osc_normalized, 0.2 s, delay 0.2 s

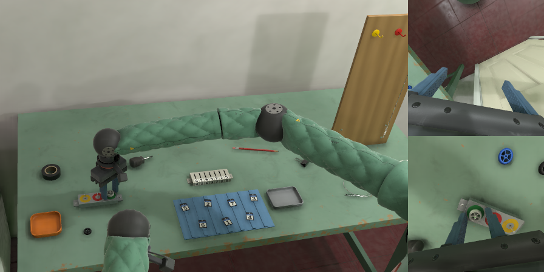R 1009 -159 835, 0 0 -100, 24 97 0, 37. L 677 251 1047, 0 0 -100, 0 100 0, 110. Camera 300 847 2084, 29 -72 -63, -89 -44 9

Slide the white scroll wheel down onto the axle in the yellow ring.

[-0.002, -0.004, 0.016, 0.000, 0.000, 0.000, 0.99, 0.000, -0.001, 0.000, 0.000, 0.000, 0.000, -1.00]
